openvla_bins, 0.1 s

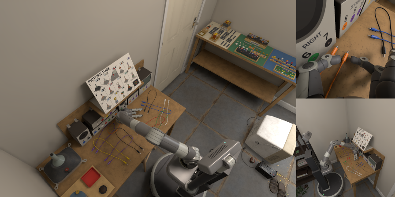R -183 123 1686, 12 -11 99, 99 8 -11, 24, tips 0 -25 158, 30 125 157, 0 22 160, -30 125 157. Camera 1460, 7 -59 -81

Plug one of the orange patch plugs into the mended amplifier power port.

128 129 129 128 128 128 41 128 128 128 128 128 128 128 128 128 128 128 128
